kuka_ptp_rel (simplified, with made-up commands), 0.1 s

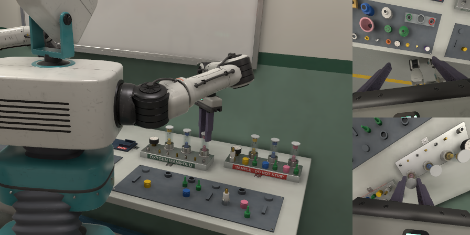R joints 104 47 -118 71 -75 77 75, 552 -376 868, 0 0 -100, 82 57 0, 31. L joints 104 40 -83 117 -73 99 -101, 366 142 1008, 0 0 -100, 0 -100 0, 128. Torso joints 324. Base. Camera -821 -373 1435, 94 8 -34, 9 -100 3

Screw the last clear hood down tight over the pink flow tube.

R: PTP_REL {A1 0.20, A2 -0.11, A3 -0.40, A4 -0.04, A5 0.27, A6 -0.16, A7 11.96}
R: GRIP(24.7)
